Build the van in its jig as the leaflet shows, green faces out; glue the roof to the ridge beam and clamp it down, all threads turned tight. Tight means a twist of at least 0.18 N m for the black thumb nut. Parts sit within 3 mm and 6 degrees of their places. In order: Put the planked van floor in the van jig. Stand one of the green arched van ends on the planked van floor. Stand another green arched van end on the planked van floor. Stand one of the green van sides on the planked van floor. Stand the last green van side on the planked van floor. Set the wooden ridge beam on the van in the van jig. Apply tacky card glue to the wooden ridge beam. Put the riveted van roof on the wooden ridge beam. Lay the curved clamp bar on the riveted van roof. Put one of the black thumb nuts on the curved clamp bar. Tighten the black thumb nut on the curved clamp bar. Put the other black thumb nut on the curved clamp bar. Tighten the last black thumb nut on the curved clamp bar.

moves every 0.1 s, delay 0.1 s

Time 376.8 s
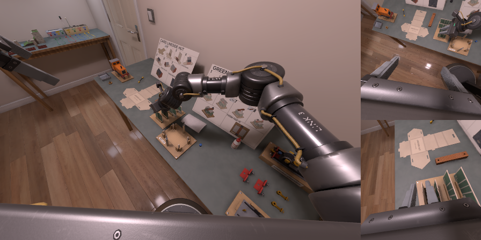C550 R464621375452571552573499569024e556554328 L411540325507586551576528442110e365490242

hold
R500511500500501500500
R499521500
R499525499
R500522499
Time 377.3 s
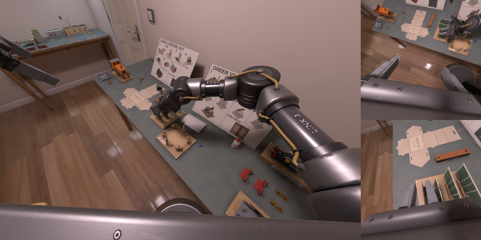C550 R463628375452571552573499568024e555559328 L411540325507586551576528442110e365490242

R500515500
R500509500500500500476
R500503500
hold
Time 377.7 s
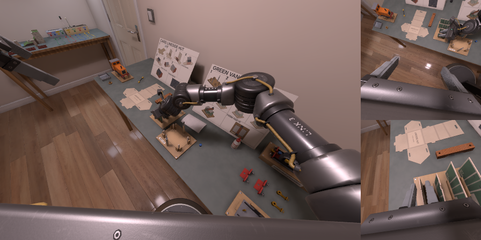C550 R463632375452571552573499568016e555562328 L411540325507586551576528442110e365490242

hold
hold
hold
R501492499
R501482499
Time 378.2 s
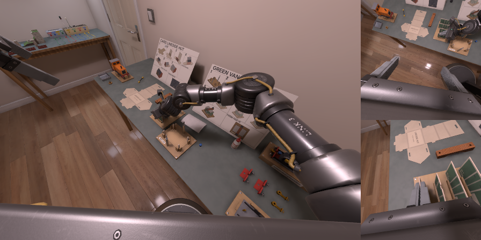C550 R463632375452571552573499568002e555561328 L411540325507586551576528442110e365490242

R503469495500496500500
R507460488500489500500
R515457477499480500500
R522459467499471500500
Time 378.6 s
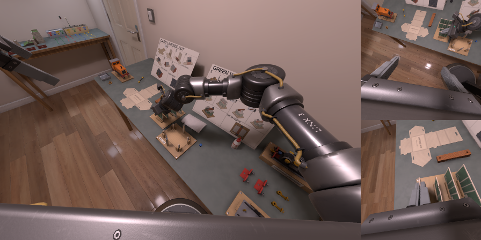C550 R465621372449571549569499573002e560554328 L411541325507586551576528442110e365490242

R526465462499466500500
R526471460500465500500
R526478459499465500500e541481491
R526482459499464500500
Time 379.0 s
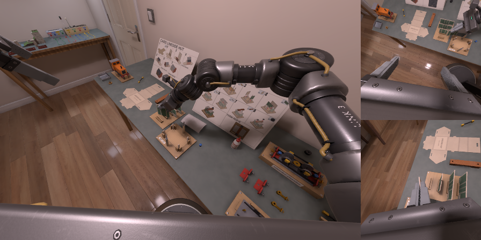C550 R474607358434571524532499595002e579544327 L411540325507586551576528442110e365490242

R528487459499464500500
R529491459499465500500
R530496459499465500500
R530502460499465500500
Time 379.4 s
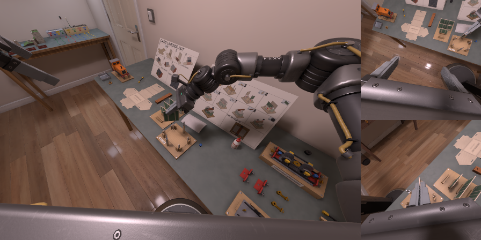C550 R486601342431571489484499599002e591538323 L411541325507586551576528442110e365490242

R530513460499465500500
R529524463499468500500
R521531474499477500500
R512531486500487500500
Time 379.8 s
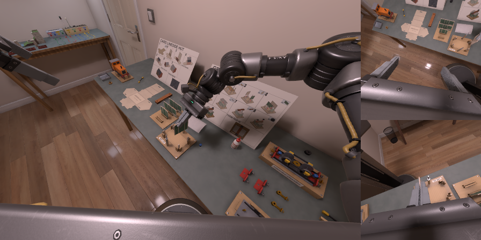C550 R498605326443571459441500581002e592536322 L411541325507586551576528442110e365490242

R505522495500494500500
R502512498
hold
hold
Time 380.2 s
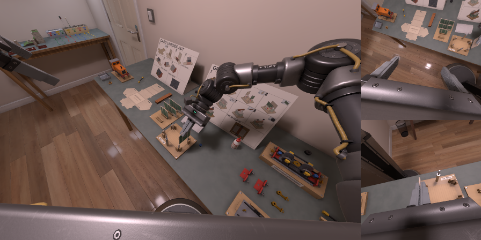C550 R501615322448571452432500573002e590540323 L411541325507586551576528442110e365490242

hold
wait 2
R500504500
R499508499
R500510499
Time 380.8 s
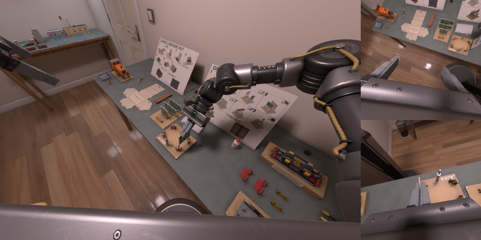C550 R501615322449571452432500573002e590540324 L411541325507586551576528442110e365490242

R500510500500499500500
R500512501
R500513501
R500511500
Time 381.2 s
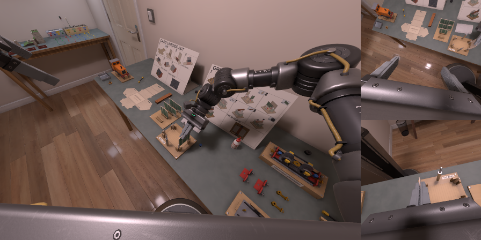C550 R501621322449571451431500572002e588544325 L411541325507586551576528442110e365490242

R500508500
R500507500
R500508500
R500513499
